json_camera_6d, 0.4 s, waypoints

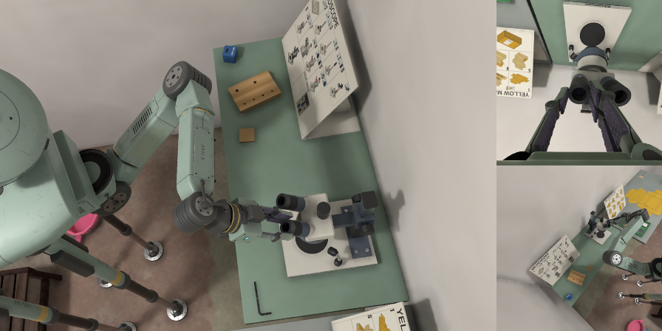R 82 144 1038, 77 20 60, -16 -86 49, 36. Base. Camera 1295, -10 -42 -90
{"arm": {"position": [0.082, 0.144, 1.038], "rotation": [-0.614, 0.472, 0.633, -0.158, -0.859, 0.488], "gripper": 0.036}, "base": [0.000, 0.000, 0.000]}

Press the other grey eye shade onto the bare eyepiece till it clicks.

{"arm": {"position": [0.083, 0.143, 1.039], "rotation": [-0.613, 0.471, 0.635, -0.163, -0.861, 0.481], "gripper": 0.050}, "base": [0.000, 0.000, 0.000]}
